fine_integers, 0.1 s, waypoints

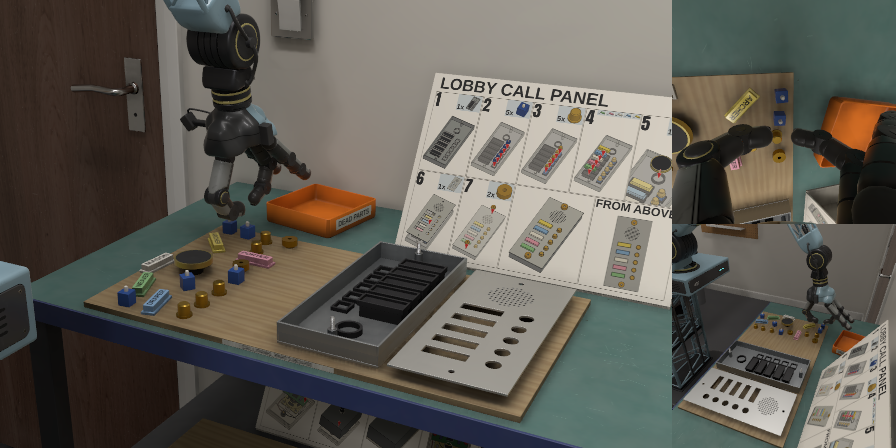R 760 -3 63, 17 -2 -99, 98 -10 17, 22, tips 0 -26 158, 30 122 159, 0 19 160, -30 123 159. Camera -432 -747 557, 84 41 -35, 44 -90 1
76005,-274,6253,22295,20238,1709,2161,0,-2610,15793,3034,12214,15935,0,1881,16023,-3034,12268,15888

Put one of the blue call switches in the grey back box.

76132,-199,5315,22349,20091,1818,1699,0,-2230,15799,3034,12451,15714,0,1854,16029,-3034,12452,15712
